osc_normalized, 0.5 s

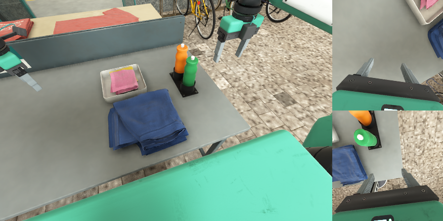R 468 -367 258, 0 -1 -100, 2 -100 1, 80. L 637 330 185, -1 -1 -100, -78 -62 1, 81. Base. Camera 123 -24 541, 55 -18 -82, -32 -95 0

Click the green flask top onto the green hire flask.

[-0.005, -0.006, 0.003, 0.000, 0.000, 0.000, -0.46, 0.002, -0.001, -0.001, 0.000, 0.000, 0.000, -0.47, 0.000, 0.000, 0.000]
